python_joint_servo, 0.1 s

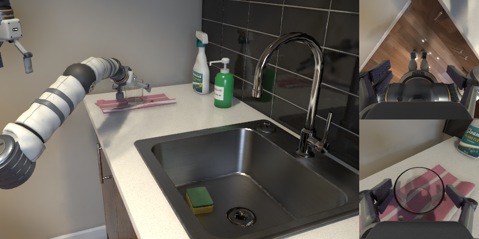R joints 141 4 29 48 -49 -26 26, 750 -136 967, 80 10 -59, 12 -99 0, 115. L joints 170 6 87 71 -35 -110 74, 281 -7 1142, 0 0 -100, 0 -100 0, 120. Torso joints 384. Camera -413 -841 1392, 85 37 -39, 40 -92 0
right.servo_j([2.465, 0.077, 0.504, 0.830, -0.858, -0.449, 0.455])
right.gripper.move(0.115)
left.servo_j([2.959, 0.110, 1.526, 1.238, -0.604, -1.917, 1.288])
left.gripper.move(0.120)
torso.move(0.384)

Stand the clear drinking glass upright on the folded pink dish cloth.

right.servo_j([2.471, 0.078, 0.502, 0.840, -0.859, -0.447, 0.459])
